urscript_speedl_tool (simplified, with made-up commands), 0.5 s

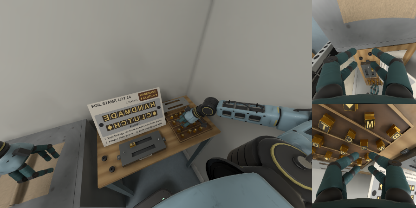R 164 539 391, -37 88 29, -62 0 -79, 20, tips 19 -18 131, 19 18 131, -19 18 131, -19 -18 131. L -407 438 117, 28 96 6, -22 0 98, 33, tips 19 25 131, 19 -24 131, -19 -24 131, -19 24 131. Base. Head -28 45. Camera 1457, 0 71 71, 100 0 0

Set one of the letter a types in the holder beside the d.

right: speedl(in_tool([0.021, 0.000, 0.032, 0.00, 0.00, 0.00]), a=5)
right: rq_move(232)
right: set_thumb([0.000, 0.010, 0.001])
right: set_index([0.000, -0.009, 0.000])
right: set_middle([0.000, -0.013, 0.001])
right: set_ring([0.000, 0.013, 0.002])
left: speedl(in_tool([0.000, 0.000, 0.000, 0.00, 0.00, 0.00]), a=5)
left: rq_move(180)
left: set_thumb([0.000, 0.000, 0.000])
left: set_index([0.000, 0.000, 0.000])
left: set_middle([0.000, 0.000, 0.000])
left: set_ring([0.000, 0.000, 0.000])
set_base([0.000, 0.000, 0.000])
set_head([0.00, 0.00])
